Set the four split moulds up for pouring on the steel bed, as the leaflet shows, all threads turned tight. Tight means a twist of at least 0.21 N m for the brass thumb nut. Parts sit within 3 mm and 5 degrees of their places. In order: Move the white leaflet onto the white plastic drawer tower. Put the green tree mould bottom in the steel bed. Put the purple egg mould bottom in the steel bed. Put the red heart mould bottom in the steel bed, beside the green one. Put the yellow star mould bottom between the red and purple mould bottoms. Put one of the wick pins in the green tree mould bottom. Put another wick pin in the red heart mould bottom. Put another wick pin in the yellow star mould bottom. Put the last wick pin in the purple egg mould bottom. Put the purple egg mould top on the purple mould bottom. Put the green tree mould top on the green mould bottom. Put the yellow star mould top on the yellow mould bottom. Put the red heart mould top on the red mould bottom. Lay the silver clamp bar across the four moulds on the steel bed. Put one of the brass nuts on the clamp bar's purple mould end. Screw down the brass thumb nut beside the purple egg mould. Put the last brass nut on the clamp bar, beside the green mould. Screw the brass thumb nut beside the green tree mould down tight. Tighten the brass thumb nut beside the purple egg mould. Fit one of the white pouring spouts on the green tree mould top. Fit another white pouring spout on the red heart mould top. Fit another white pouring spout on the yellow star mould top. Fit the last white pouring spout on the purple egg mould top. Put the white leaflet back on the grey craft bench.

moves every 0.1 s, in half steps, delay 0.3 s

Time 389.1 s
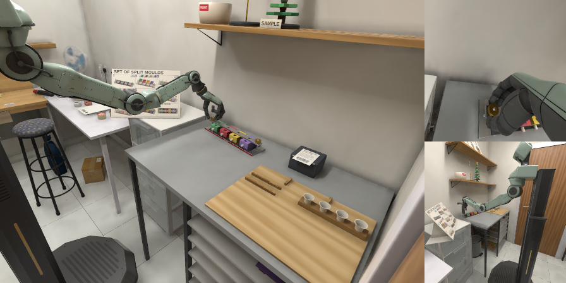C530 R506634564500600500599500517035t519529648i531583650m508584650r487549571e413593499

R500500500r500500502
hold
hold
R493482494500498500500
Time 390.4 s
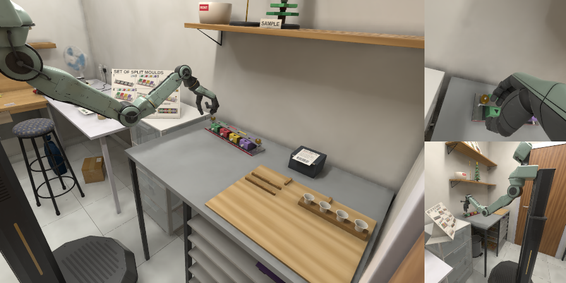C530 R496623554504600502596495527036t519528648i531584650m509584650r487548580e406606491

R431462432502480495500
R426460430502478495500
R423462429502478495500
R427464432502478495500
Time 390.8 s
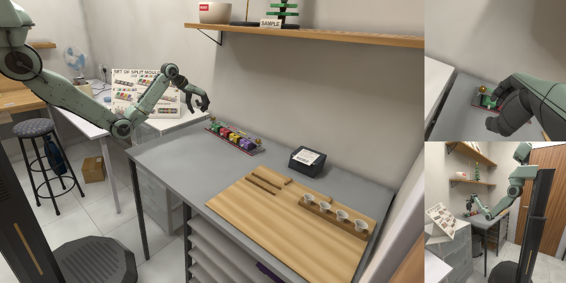C530 R483615541510599505591489539036t519528648i531584650m509584650r487548580e399617482

R438468438501482497500
R453476456501486497500
R470484471500490500500
R480490482501494502500
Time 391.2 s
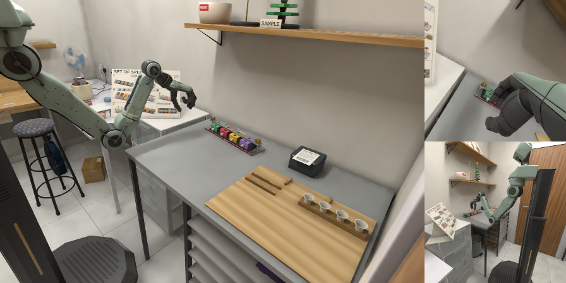C530 R467607526515598510583482553036t519528648i531584650m509584650r487548580e394625473

R489494489501496502500
R496498495
hold
hold
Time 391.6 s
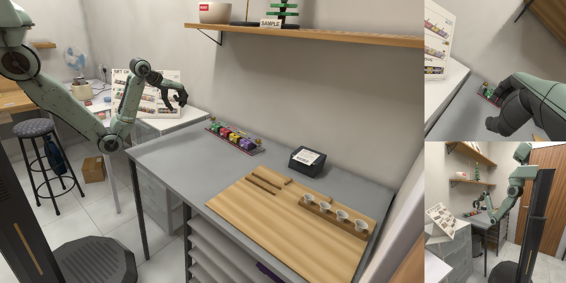C530 R459603519516598512578480559036t519528648i531584650m509584650r487548580e393627469

hold
B500500502
B500500505
B500500511
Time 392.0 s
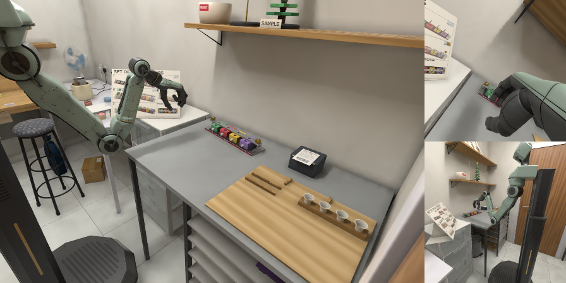C530 R458602518516598512578480559036t519528648i531584650m509584650r487548580e393627468

B500500516
B500500521
R499498503 B500500526
B500500531
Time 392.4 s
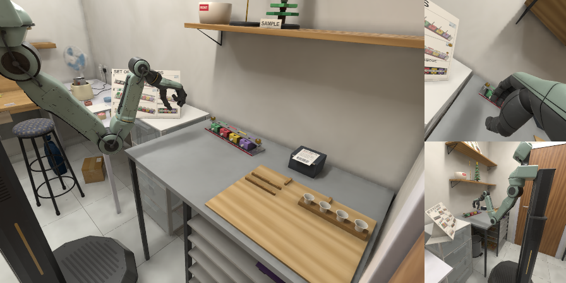C530 R457602520515598513577480561036t519528648i531584650m509584650r487548580e392627469

R498500501 B500500536
B500500540
B500500544
B500500548
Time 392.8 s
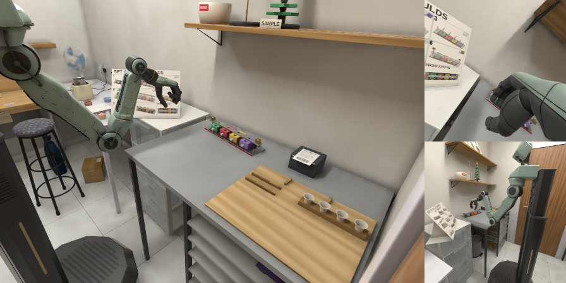C530 R449602530514598514572480566036t519528648i531584650m509584650r487548580e389627474

B500500553
R498500502 B500500556
B500500558
B500500561
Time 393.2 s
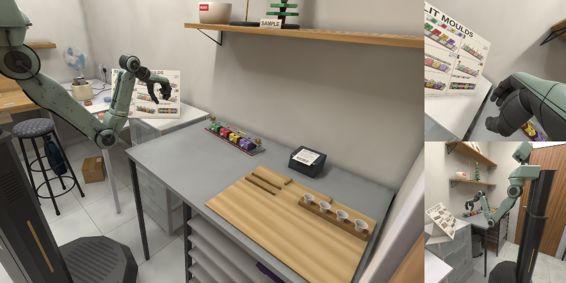C530 R434602544512598515563480575036t519528648i531584650m509584650r487548580e382627480

B500500564
B500500566
B500500567
B500500569
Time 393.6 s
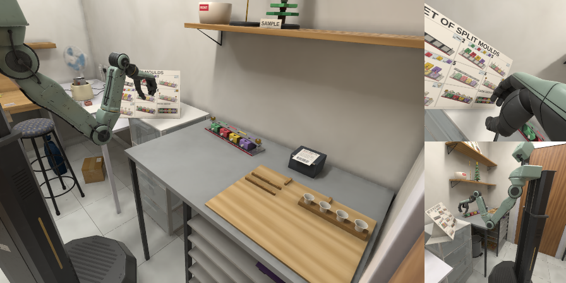C530 R411602560509598517548480585036t519528648i531584650m509584650r487548580e371627488

B500500570
B500500570
B500500570
B500500570
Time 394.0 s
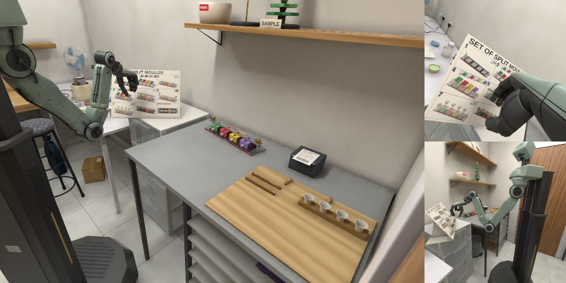C530 R382602572506598519530480593036t519528648i531584650m509584650r487548580e357627494

B500500569
B500500568
B500500566
B500500564
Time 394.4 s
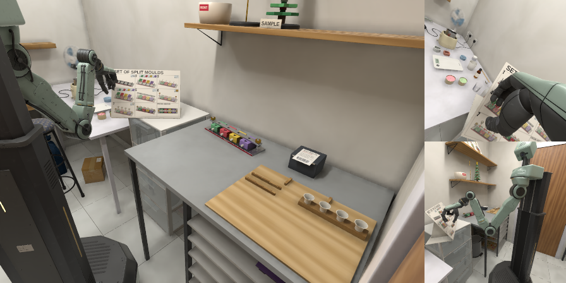C530 R349602579502598520509480598036t519528648i531584650m509584650r487548580e342627497

B500500562
B500500560
B500500557
B500500553
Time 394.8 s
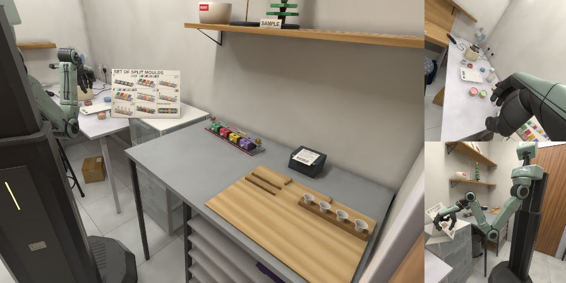C530 R318602579498598520489480597036t519528648i531584650m509584650r487548580e327627497

B500500550
B500500546
B500500542
R503500500 B500500537
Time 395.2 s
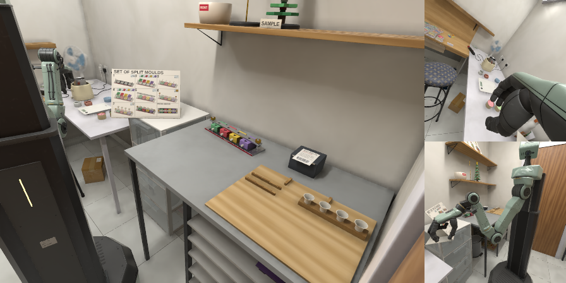C530 R291602573494598519472480594036t519528648i531584650m509584650r487548580e315627495

B500500532
B500500528
B500500523
B500500518
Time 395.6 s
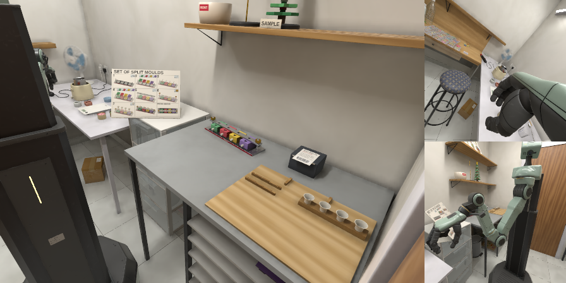C530 R272602566492598518460480590036t519528648i531584650m509584650r487548580e306627491

R501500502 B500500513
B500500507
hold
B495500500
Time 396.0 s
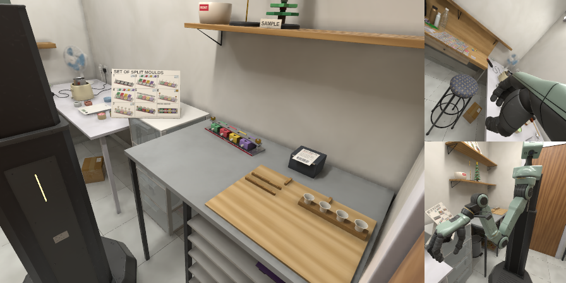C530 R262602561490598517454480586036t519528648i531584650m509584650r487548580e301627489

B488500500
B481500499
R504496495 B474500499
B467500499
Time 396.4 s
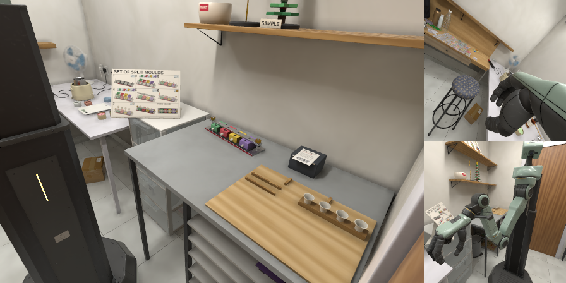C530 R261603560490598517453480586036t519528648i531584650m509584650r487548580e301627488

B461500500
B456500499
B451500499
B447500499
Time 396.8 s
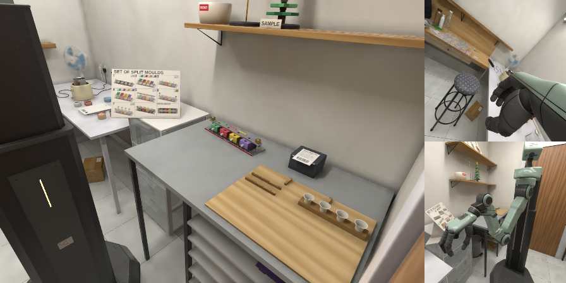C530 R269602553490598517453480586036t519528648i531584650m509584650r487548580e309627481

B443500500
B440500499
B438500499
B437500499
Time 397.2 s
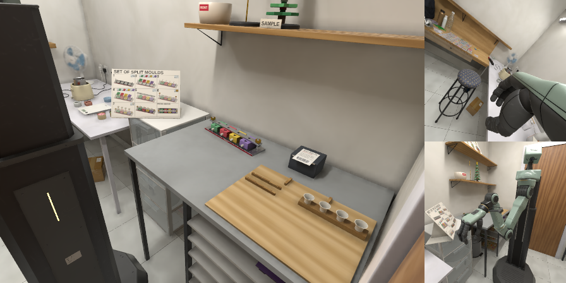C530 R284602538490598517453480586036t519528648i531584650m509584650r487548580e324627466

B437500499
B437500499
B439500500
B441500500
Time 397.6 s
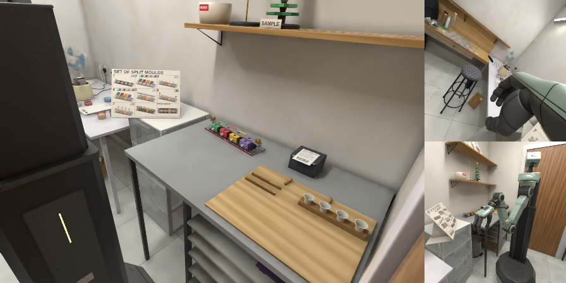C530 R304602519490598517453480586036t519528648i531584650m509584650r487548580e344627447

B444500499
B448500499
B453500499
B458500500
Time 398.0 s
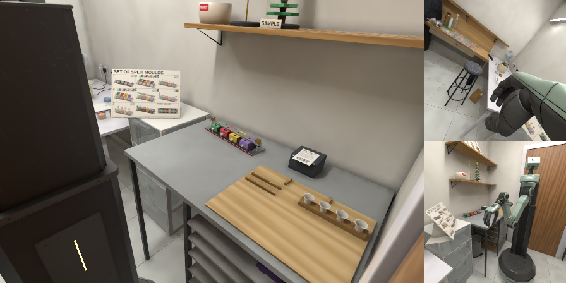C530 R324602500490598517453480586036t519528648i531584650m509584650r487548580e363627428

B464500500
B470500500
B477500499
B484500500
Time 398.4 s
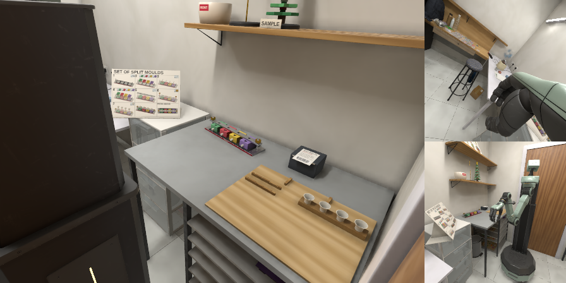C530 R339602486490598517453480586036t519528648i531584650m509584650r487548580e378627414

B491500500
B497500499
B500500496
B501500491
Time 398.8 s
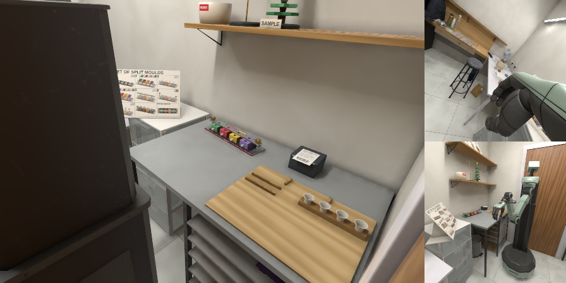C530 R347602478490598518454480586036t519528648i531584650m509584650r487548580e386627406

B500500485
B500500479
B500500474
B500500470
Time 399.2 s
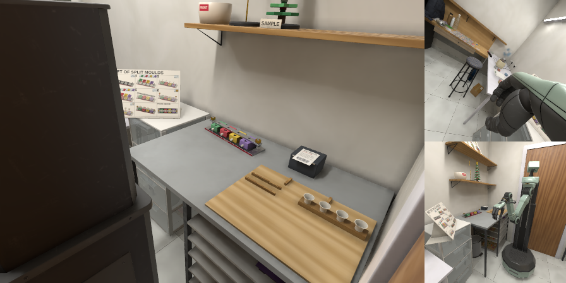C530 R349602479491598517455480587036t519528648i531584650m509584650r487548580e387627406

R501500502 B500500465
B500500460
B500500456
R502500499 B500500452
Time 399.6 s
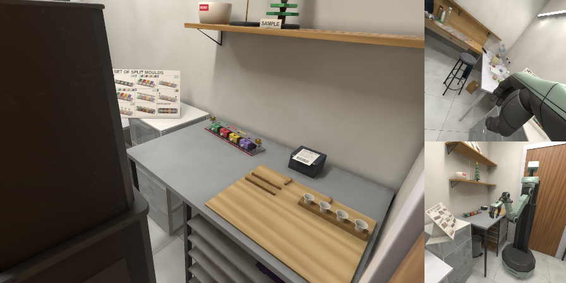C530 R359602484492598518461480590036t519528648i531584650m509584650r487548580e392627408

B500500448
B500500445
B500500442
B500500439
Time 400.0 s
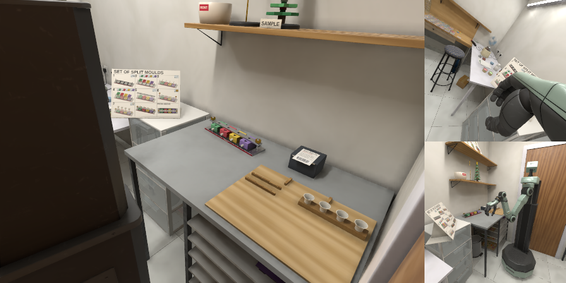C530 R379602491494598519473480594036t519528648i531584650m509584650r487548580e401627412

B500500437
R502500501 B500500435
B500500433
B500500431
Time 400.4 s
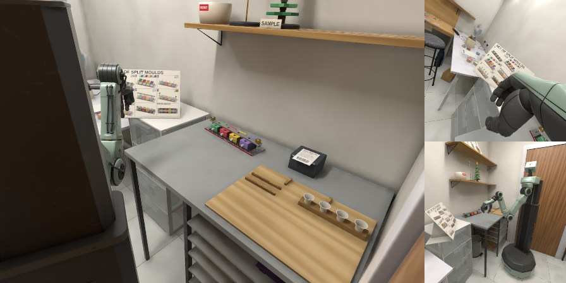C530 R406602496498598520491480598036t519528648i531584650m509584650r487548580e414627414

B500500430
B500500430
B500500430
B500500431
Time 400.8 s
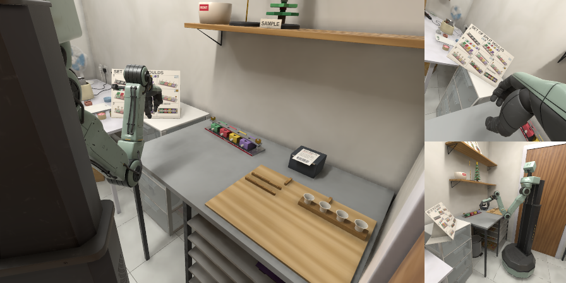C530 R438602496502598520511480597036t519528648i531584650m509584650r487548580e429627414

B500500431
B500500432
B500500434
B500500436
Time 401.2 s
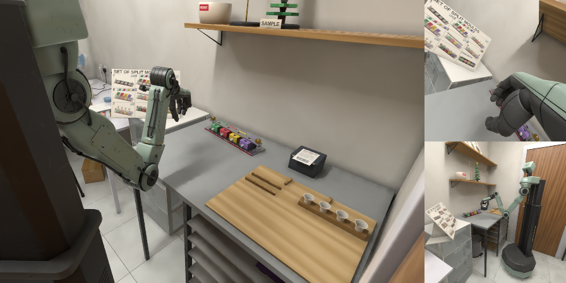C530 R470602488506598519531480593036t519528648i531584650m509584650r487548580e444627410

B500500438
B500500441
B500500444
B500500448
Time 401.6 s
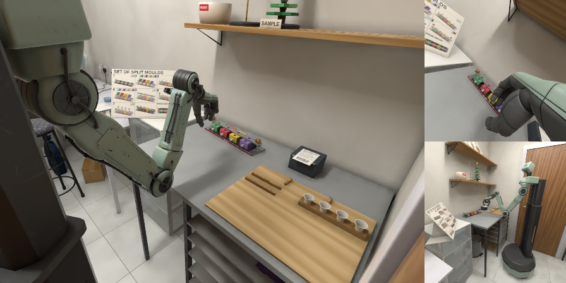C530 R499602475510598517549480585036t519528648i531584650m509584650r487548580e458627404

B500500451
R498498500 B500500455
B500500459
R498500500 B500500464
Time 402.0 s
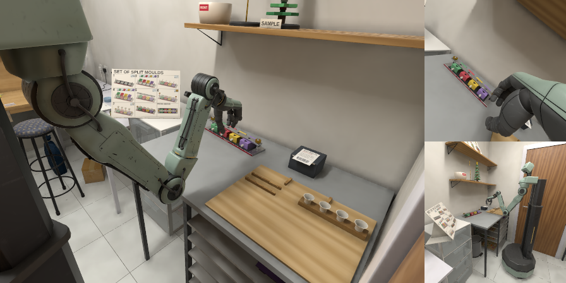C530 R521602459512598515563480575036t519528648i531584650m509584650r487548580e468627396

B500500469
B500500474
B500500478
B500500483
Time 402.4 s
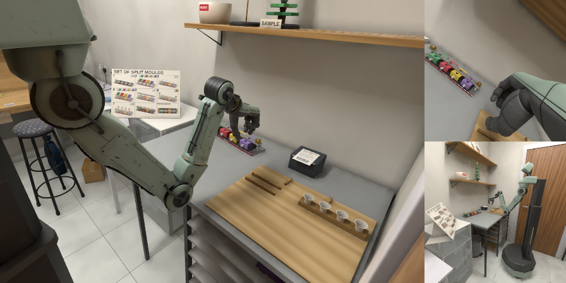C530 R535602446514598514572480566036t519528648i531584650m509584650r487548580e474627390

R499500503 B500500489
B500500494
hold
hold
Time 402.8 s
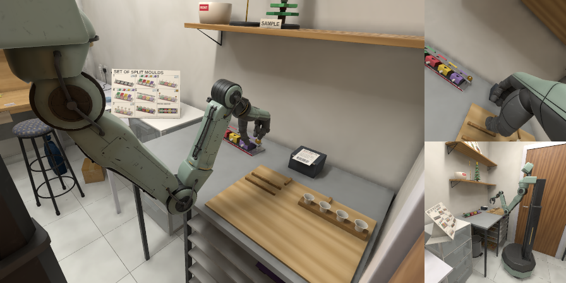C530 R542602437515598513577480561036t519528648i531584650m509584650r487548580e478627386

hold
R506506517498500501500
R512514538497500503500
R518524560498500505500
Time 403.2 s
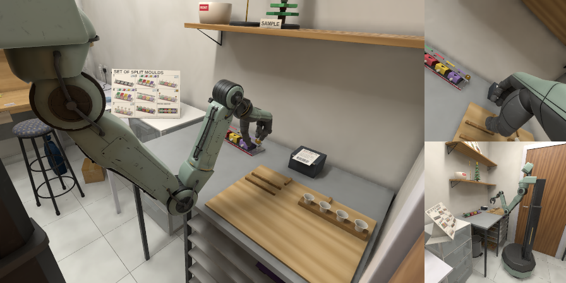C530 R543602436515598512577480560036t519528648i531584650m509584650r487548580e478627386

R524530576496500506500
R529536590496498506500
R532538599496498506500
R535540605494500507500
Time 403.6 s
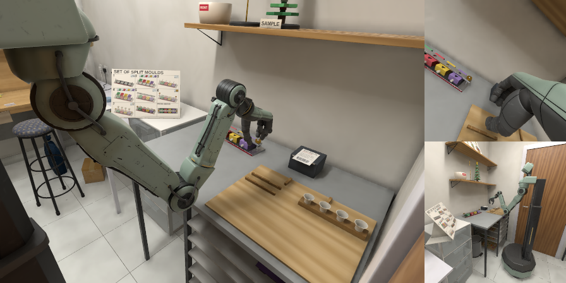C530 R545605444513599511578483560036t519528648i531584650m509584650r487548580e478626389

R533540605493500505500
R531540601495498504500
R532538597498498505500
R528534588498500505500
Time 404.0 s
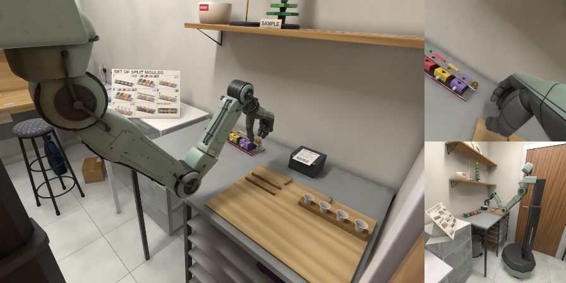C530 R552614465507600506578491562036t519528648i531584650m509584650r487548580e481620400

R524530576499500503500
R519524557500500500500
R513518540500500500500
R508512522
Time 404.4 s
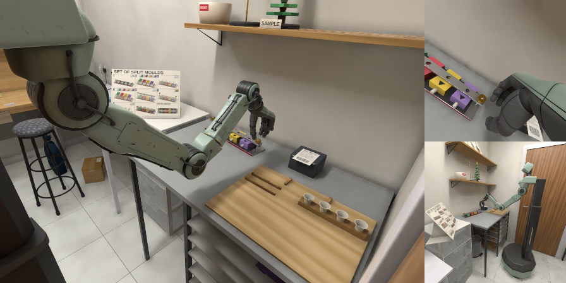C530 R558622486501600501578499563036t519528648i531584650m509584650r487548580e485610411

R504508511
R503504503502500499500
hold
hold
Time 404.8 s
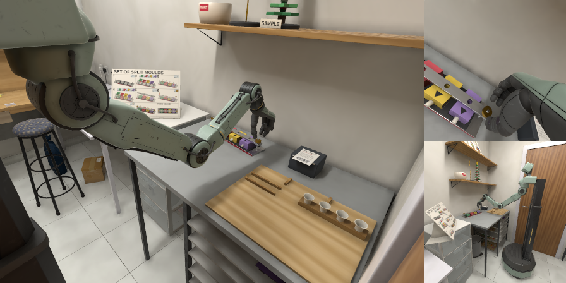C530 R561627495500600499578501563036t519528648i531584650m509584650r487548580e487604416

R500500500
hold
hold
hold
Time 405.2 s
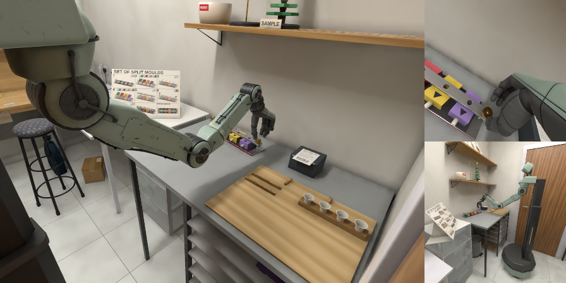C530 R562627496500600500578500563036t519528648i531584650m509584650r487548580e487604416

hold
hold
R502498499
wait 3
R498514501
R496526501
R498530501
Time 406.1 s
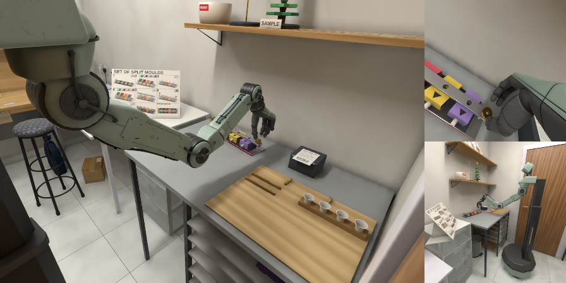C530 R562627496500600500578500563036t519528648i531584650m509584650r487548580e487604416

R500524500
R500518500
R500510500
hold
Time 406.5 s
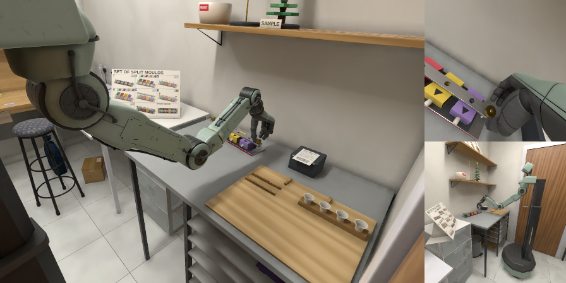C530 R561632496500600500578500563036t519528648i531584650m509584650r487548580e486606415

R500502500
hold
hold
hold
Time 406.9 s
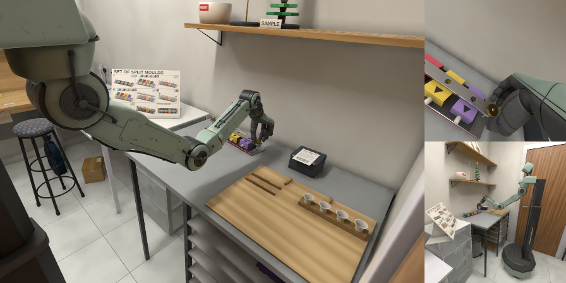C530 R561634496500600500578500563036t519528648i531584650m509584650r487548580e485606414

R500494500500480500500
R500492500500458500500
R499494498500442500500
R499498498500434500500
R502500499501432502500
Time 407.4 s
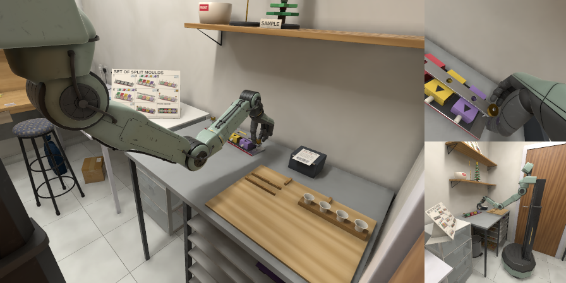C530 R561634496500600500574500568036t519528648i531584650m509584650r487548580e486606414

R502500499501432502500
R500500500501434502500
R500498500501436502500
R500498500501448502500
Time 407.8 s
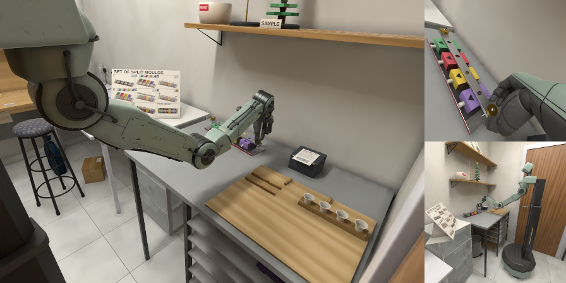C530 R561633496500600499535500594036t519528648i531584650m509584650r487548580e494601412

R500498500503460501500
R499500498502472499500
R499502498500484500500
R500504500
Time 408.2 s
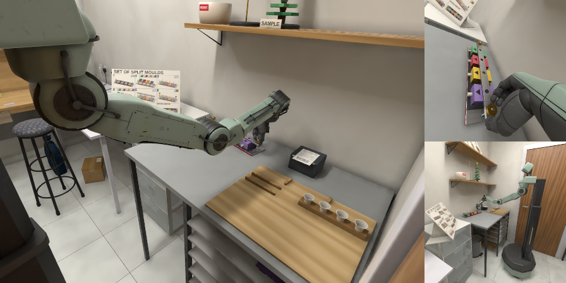C530 R562633496500600499490501599036t519528648i531584650m509584650r487548580e503588414

R503502501500498500500
R500502500
hold
hold
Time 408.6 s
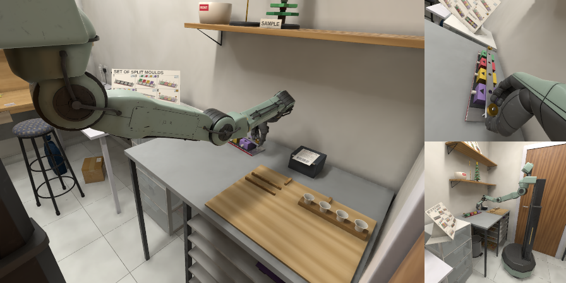C530 R561634496500600500476500597036t519528648i531584650m509584650r487548580e506581415

hold
R498500501t500502500i500498500m500497500
R496500501500502500500t500504500i500496500m500495500
R498500501500504500500m500495500
R500500500500506500500t500503500i500496500m500495500
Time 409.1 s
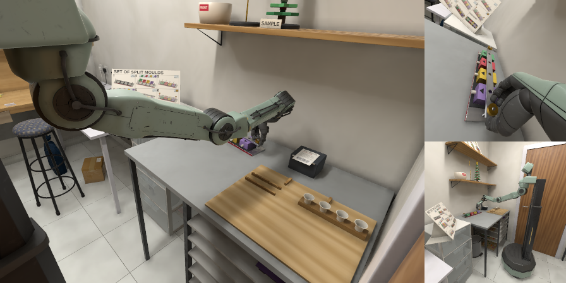C530 R561634496500600500475500597036t519528648i531584650m509584650r487548580e506581415

R500500500500514500500t500503500i500496500m500495500
R498500501500528500500t500503500m500495500
R498500501500542500500t500499500i500496500m500495500
R498502501500554500500i500496500m500500499
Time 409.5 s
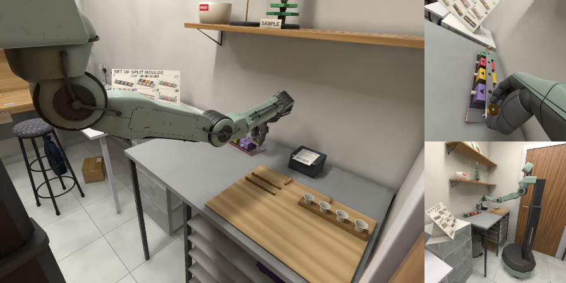C530 R561634496500600500478500598028t519532648i531580650m509578650r487548580e505583415

R497502499500558500500
R499500498500560500500i500496500m499500499
R503500497500560500500i500496500
R502500499499560498500t501505500i499499500m499497499
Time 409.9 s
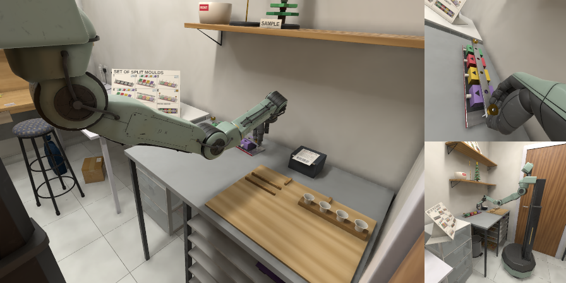C530 R561634496500600500508500600024t519531648i531575650m509575651r487548580e499595412

R501500497497560499500t502516497i498494498m500492497r500501497
R501500497497558499500t503525493i498489496m500488495r500500496
R502502499499558498500t503525492i498487495m500487495
R502500499499560498500t501517495i498490496m499490496r500500497
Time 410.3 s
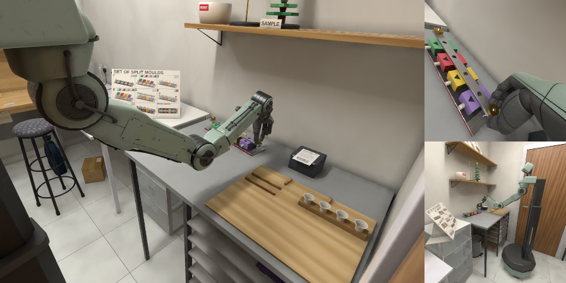C530 R561634496499600500551500586023t519532648i531573650m508576650r487548580e490605412

R502500499498560501500r500500497
R502500499498560501500t501519494m499490496r500500497
R501500497499560498500t501522492i497488496m500489495r500500497
R499500498499560498500t501524492m500489495r500501497
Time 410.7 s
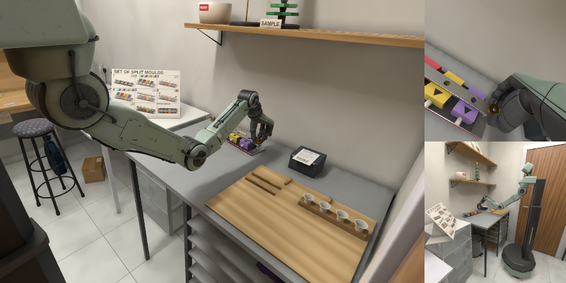C530 R561634496500600500584500555019t520536648i532573650m508575649r487548575e484607416

R499500498497558499500r500501497
R499500498498558501500t501523492r500501497
R497500499498558501500
R497500499498556501500r500501498
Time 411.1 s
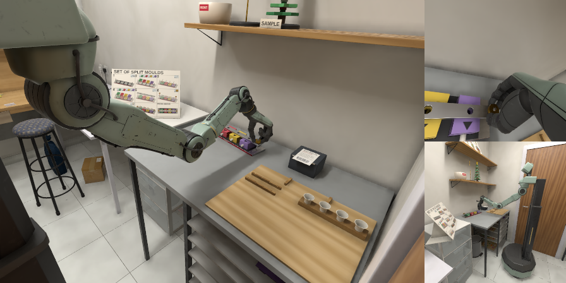C530 R561634496500600501599500512019t520536648i531573650m508575649r487549571e481602422

R497498499498542501500
R499498498500528500500t500523492r500502499
R499498498500514500500
hold
